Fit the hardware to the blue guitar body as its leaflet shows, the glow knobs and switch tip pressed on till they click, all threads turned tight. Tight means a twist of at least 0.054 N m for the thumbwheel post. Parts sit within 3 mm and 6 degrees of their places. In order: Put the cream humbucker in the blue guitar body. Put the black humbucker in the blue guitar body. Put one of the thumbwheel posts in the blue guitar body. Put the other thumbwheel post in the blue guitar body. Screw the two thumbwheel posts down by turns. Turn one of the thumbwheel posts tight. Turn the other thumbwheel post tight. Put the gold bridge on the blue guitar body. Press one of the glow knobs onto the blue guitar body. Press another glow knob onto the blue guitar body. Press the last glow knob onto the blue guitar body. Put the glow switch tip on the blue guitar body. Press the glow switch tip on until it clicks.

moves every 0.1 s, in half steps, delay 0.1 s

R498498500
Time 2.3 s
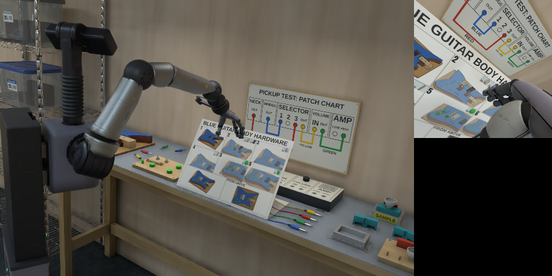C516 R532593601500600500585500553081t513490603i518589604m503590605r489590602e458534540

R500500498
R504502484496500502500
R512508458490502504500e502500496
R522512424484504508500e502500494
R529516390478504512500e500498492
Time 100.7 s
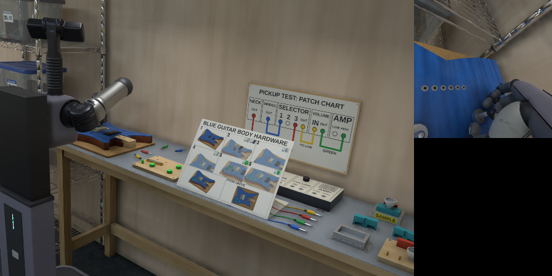C516 R366644776500600499497501600017t514519591i514560592m505537563r491534556e412572699

Re540570502
Re536578502
Rt500505500i500495500e530576500
R500498500
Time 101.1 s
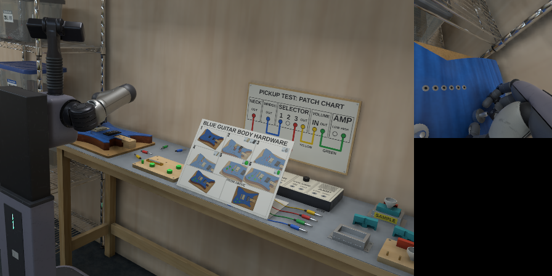C516 R366644776500600499497501600017t515519591i514560592m505537563r491534556e417581699

Ri501494500
Ri501494500
Rt500502500i501494500
R498500498i500494500
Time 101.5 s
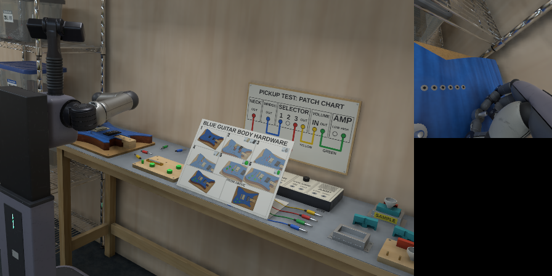C516 R366644776500600499497501600009t515523591i515553592m505537563r491534556e419587699

Rt500499499i500499499m500500499
Rt500505497i501493496m500500498r500500498
Rt501512494i503488492m500500497
Rt502516492i504485490m500500497r500500497
R498498498502502500500t502514493i502485490m500500497
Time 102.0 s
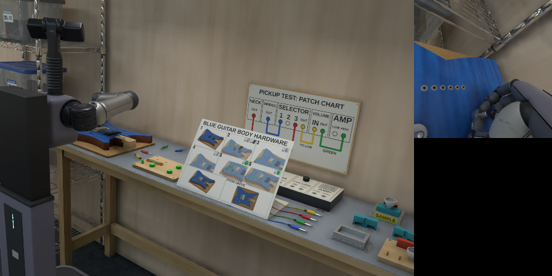C516 R366644776500600499497501600006t514525590i516550592m505537561r491534554e419588699

R496498498502516500500t502516493i500483490m500500497r500500498
R498498498502532500500i504483490r500500498e484496508
R498500498500544500500t502516492m500500497r500500498
R498500498500550500500i503483489r500500498
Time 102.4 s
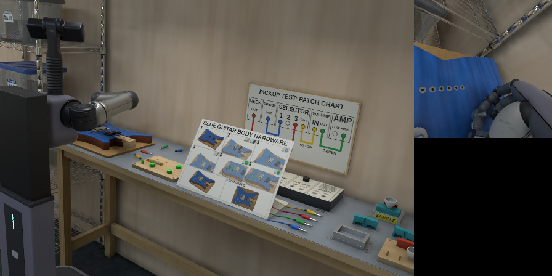C516 R366644776500600500504500600006t514525590i516550592m505537557r492534552e419587700

R500500498500550500500e468498516
R498500498500552500500m500500498r500501498
R498500498500552500500
R498500498500552498500
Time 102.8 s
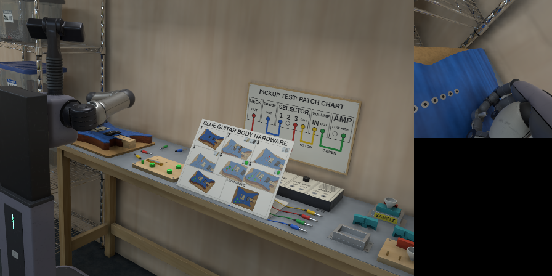C516 R366644776500600500530500595006t514525590i515550592m505537555r492534550e414586702

R498500498500550498500m500501499r500501498e458502516
R498500498500550498500
R498500498500552500500
R498500498500552500500
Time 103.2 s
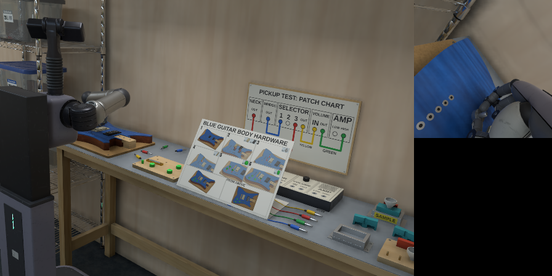C516 R366644776500600500555500584006t514525590i515550592m505538553r491536547e408586704

R498500498500552500500e454512514
R498500496500548500500
R498500496500534500500
R498500498500520500500
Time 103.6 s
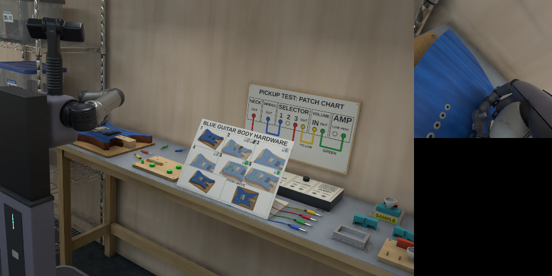C516 R366644776500600500576500565006t513525590i515550592m505538553r491536547e401587706

hold
hold
hold
Rt505515493
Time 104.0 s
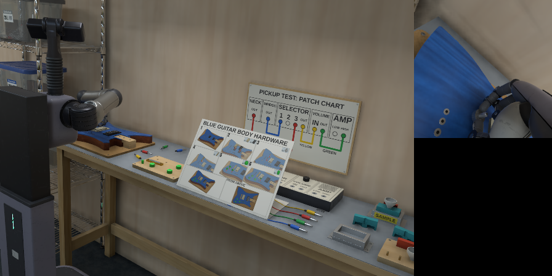C516 R366644776500600500581500558006t512525590i515550592m505538553r491536547e399588707

Rt502508497i501491496
R498498498t500499500i500500501
Rt500498500i500502500
R500496498500498500500t500497501i500503500
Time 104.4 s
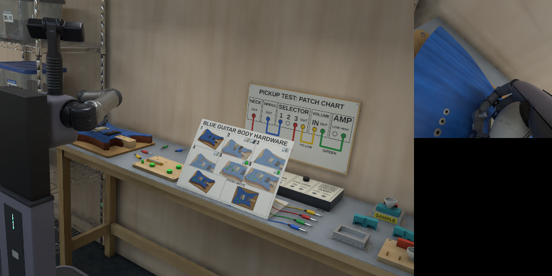C516 R366644775500600500581500558007t512525590i515551593m505538553r491536547e399588707

R500498498500490500500t500495501i500504499
R500500500500482500500t500493501i499509499m500499503r500499502
R500500500500470500500t501497499i499507499m500499506r500499504
R500500500500462500500i499504499m500499506r500499504
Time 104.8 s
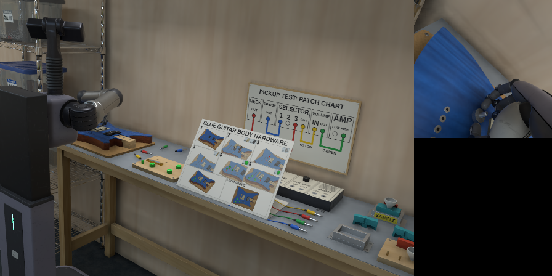C516 R366644775500600499578500563016t512519591i515558592m505537555r492535548e400588707

R500498500500454500500m500500505r500499505e542494488
R500498498500450500500m500500504r500499504
R500498500500448500500r500499504
R498498500502448500500r500500502e542498486
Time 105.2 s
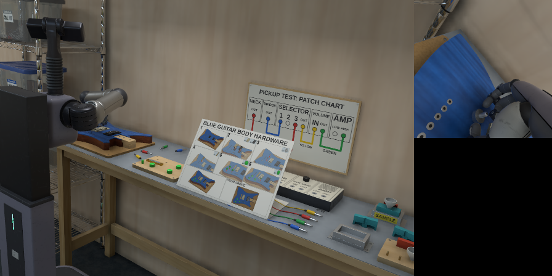C516 R366644776500600499560501580017t513519590i514560591m505536561r492534554e405586705

R498498500502448500500
R498498500500448500500
R500498500500448500500e540506484
R500498500500450500500
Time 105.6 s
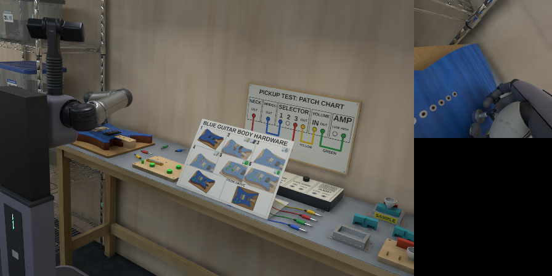C516 R366644776500600500536500593017t513519590i514560591m505536562r492534555e412586703

R500498500500454500500
R500498500500458500500
R498498500500464500500
R498498498500470500500
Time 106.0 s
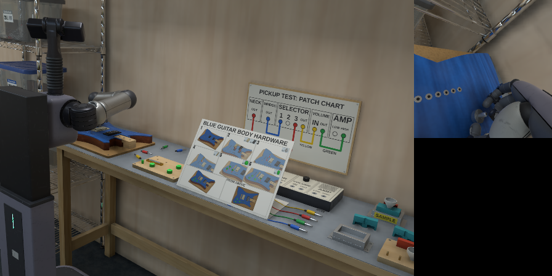C516 R366644776501600500511500599017t513519590i514560591m505536562r492534555e417587701

R498500498500476500500
R500504498500482500500
hold
hold
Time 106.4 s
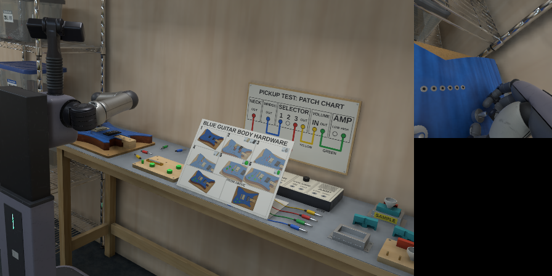C516 R366644776501600500498500600017t513519590i514560591m505536562r492534555e419587700

R498502500
hold
hold
Rt501500500
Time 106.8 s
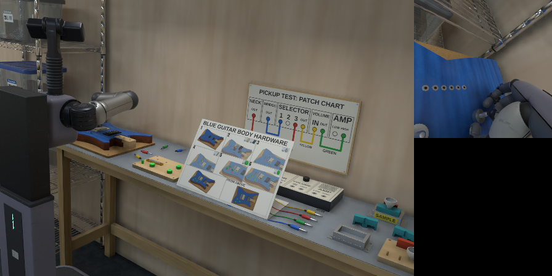C516 R366644776501600499497501600017t514519590i514560591m505536562r492534555e419587700

Rt501504500i500496500
R500498498t501505500i501495500
hold
Ri501495500
Ri500495500
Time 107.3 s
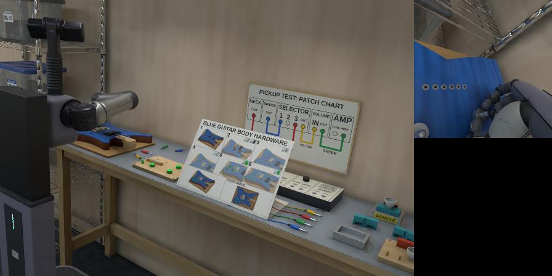C516 R366644776501600499497501600010t515523590i515555591m505536562r492534555e419587700

Rt499499500i500495500
R498500500t499497500i500495500
Rt500505498i501495497m500500499r500500499
Rt501512495i502490494m500500497r500500498
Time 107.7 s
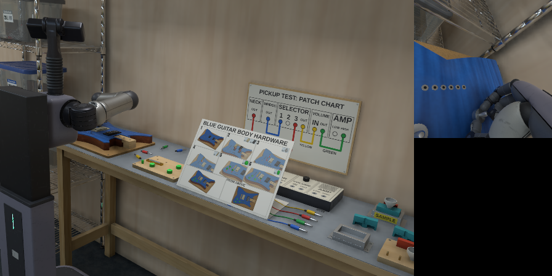C516 R366644776501600500497500600009t514522590i515551592m505536562r492534555e419587699

Rt502517493i503486491r500500497
R500498498502502500500m500500497
R500498498502516500500i503486492m500500497r500500498e496502502
R500500498502530500500t501509496i502490495r500500498
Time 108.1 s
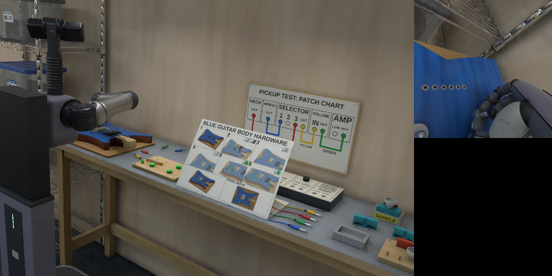C516 R366644776500600500497500600006t514525590i515551592m505537559r492534552e419587700

R500500498500542500500t501507497i501492496m500500497r500500498
R500500498500548500500i502491496r500500498
R500500498500552500500t502509496i501490494m500500498r500500498
R498500498500552500500t502506497i501492496m500500498r500501498e468500514
